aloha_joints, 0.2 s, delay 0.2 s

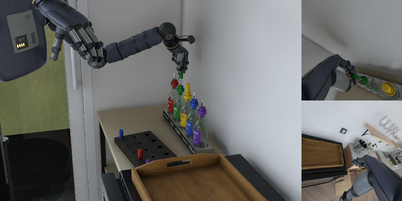R joints -7 133 23 126 101 -51 57, 456 -255 565, 0 0 -100, 100 0 0, 96, tips 15 -12 123, 21 106 124, 4 106 125, -13 107 122, -28 104 102. L joints 9 40 22 91 3 -93 54, 435 646 273, 0 1 -100, -18 -98 -1, 7, tips 15 -35 123, 23 -57 125, 5 -58 125, -10 -42 56, -22 -42 51. Torso joints 898. Base. Camera 939 -1048 819, -33 87 -36, 93 36 0
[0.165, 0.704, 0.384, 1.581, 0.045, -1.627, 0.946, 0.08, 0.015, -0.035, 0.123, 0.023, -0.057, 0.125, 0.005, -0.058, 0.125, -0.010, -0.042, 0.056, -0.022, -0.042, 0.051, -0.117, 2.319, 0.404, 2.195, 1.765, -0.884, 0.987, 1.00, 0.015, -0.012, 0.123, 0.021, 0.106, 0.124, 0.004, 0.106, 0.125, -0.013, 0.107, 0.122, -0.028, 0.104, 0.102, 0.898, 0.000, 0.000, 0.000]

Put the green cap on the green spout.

[0.156, 0.694, 0.382, 1.570, 0.038, -1.606, 0.952, 0.00, 0.018, -0.053, 0.116, 0.021, -0.047, 0.121, 0.005, -0.049, 0.121, -0.011, -0.043, 0.056, -0.021, -0.042, 0.051, -0.117, 2.318, 0.403, 2.195, 1.764, -0.884, 0.987, 1.00, 0.015, -0.012, 0.123, 0.021, 0.106, 0.124, 0.004, 0.106, 0.125, -0.013, 0.107, 0.122, -0.028, 0.104, 0.102, 0.898, 0.000, 0.000, 0.000]
